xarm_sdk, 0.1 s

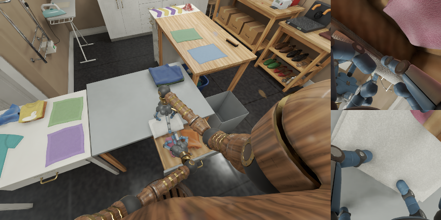R 623 -217 822, -14 2 -99, 12 99 0, 74, tips 0 -47 178, 146 0 158, -1 46 178, -144 0 159. L 471 -223 771, 91 2 -40, -40 4 -91, 15, tips 0 0 179, 34 0 132, 0 -35 132, -34 0 132. Base. Head -20 56. Camera 101 -27 1767, 52 -19 -83, -34 -94 0
right.set_servo_cartesian([622.6, -216.7, 821.8, 179.9, -8.0, 173.2])
right.set_gripper_position(322)
right.move_thumb(0.0, -47.3, 178.0)
right.move_index(145.7, 0.2, 157.6)
right.move_middle(-0.8, 46.4, 177.9)
right.move_ring(-144.4, 0.0, 159.1)
left.set_servo_cartesian([470.6, -222.9, 770.5, -113.8, 2.8, -89.8])
left.set_gripper_position(66)
left.move_thumb(0.0, 0.3, 178.7)
left.move_index(34.0, -0.1, 132.4)
left.move_middle(0.2, -34.5, 132.1)
left.move_ring(-34.0, -0.2, 132.4)
base.move(0.0, 0.0, 0.0)
head.move(-19.9, 56.0)

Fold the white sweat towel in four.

right.set_servo_cartesian([621.0, -216.6, 817.4, 180.0, -8.2, 173.2])
right.set_gripper_position(228)
right.move_thumb(0.0, -36.6, 175.0)
right.move_index(138.1, 0.2, 163.7)
right.move_middle(0.3, 30.7, 173.4)
right.move_ring(-138.7, 0.0, 163.8)
left.set_servo_cartesian([470.9, -223.1, 770.3, -113.8, 2.8, -89.8])
left.set_gripper_position(67)
left.move_thumb(0.0, 0.4, 178.7)
left.move_index(34.2, -0.1, 132.3)
left.move_middle(0.2, -34.6, 132.0)
left.move_ring(-34.1, -0.2, 132.3)
head.move(-19.8, 56.0)
